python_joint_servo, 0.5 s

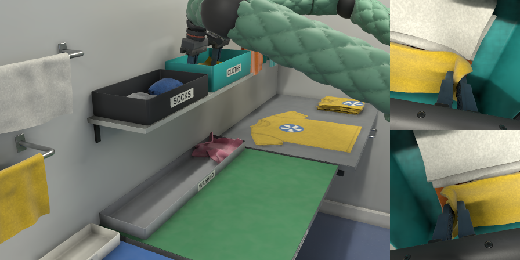R joints 118 42 -114 87 104 -79 41, 904 -282 384, 17 0 -98, 0 100 0, 10. L joints 114 13 -108 76 107 -78 60, 903 -85 385, 18 -1 -98, 0 100 -1, 8. Torso joints 651. Base. Camera 206 1148 684, 46 -82 -34, -88 -48 -1
right.servo_j([2.066, 0.730, -1.984, 1.526, 1.811, -1.385, 0.723])
right.gripper.move(0.010)
left.servo_j([1.995, 0.225, -1.883, 1.333, 1.866, -1.370, 1.042])
left.gripper.move(0.008)
torso.move(0.651)
base.move(0.000, 0.000, 0.000)

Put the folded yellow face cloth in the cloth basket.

right.servo_j([2.068, 0.730, -1.988, 1.527, 1.805, -1.386, 0.732])
right.gripper.move(0.050)
left.servo_j([1.994, 0.223, -1.886, 1.330, 1.864, -1.377, 1.039])
left.gripper.move(0.048)
